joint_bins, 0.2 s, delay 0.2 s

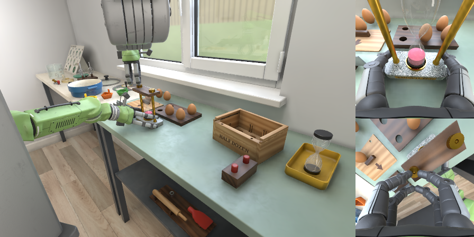R joints -31 29 39 36 131 132 -38, 560 86 182, 1 0 -100, -94 -35 0, 9, tips 19 -12 145, 18 13 145, -18 6 143, -18 -6 143. L joints -9 -7 -9 96 61 -31 38, 532 39 30, 77 -48 -42, -52 -85 0, 102, tips 19 63 149, 18 -55 151, -18 -73 146, -18 79 144. Torso joints 828. Base. Camera -190 -322 390, 87 25 -43, 26 -96 -4

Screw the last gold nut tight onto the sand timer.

130 138 109 137 128 129 214 0 128 128 128 128 130 129 128 130 128 128 127 128 128 128 128 128 128 128 128 176 128 128 128 128 128 128 128 128 128 128 128 128 128 128 128 128
